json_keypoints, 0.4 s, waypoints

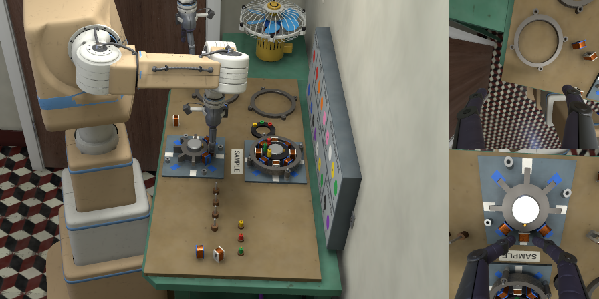R 329 -97 894, -2 0 -100, 28 96 0, 28, tips 0 -22 145, 0 22 146. L 337 271 987, 0 0 -100, 0 -100 0, 126, tips 0 75 146, 0 -74 147. Base. Camera -10 -1384 2049, 21 72 -66, 97 -26 3
{"right": {"points": [331.4, -96.8, 1014.1, 322.7, -119.6, 894.2, 336.0, -73.7, 894.0], "thumb": [0.0, -22.5, 145.5], "index": [0.0, 21.9, 146.3]}, "left": {"points": [336.1, 271.3, 1107.3, 336.5, 197.9, 987.5, 336.6, 344.0, 987.1], "thumb": [0.0, 74.6, 146.0], "index": [0.0, -74.0, 146.6]}, "base": [0.0, 0.0, 0.000]}

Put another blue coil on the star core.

{"right": {"points": [331.3, -96.4, 1095.9, 322.3, -120.0, 976.0, 336.0, -72.7, 975.8], "thumb": [0.0, -22.2, 145.4], "index": [0.0, 23.0, 146.3]}, "left": {"points": [336.0, 271.1, 1107.4, 336.4, 197.8, 987.5, 336.5, 343.9, 987.3]}}
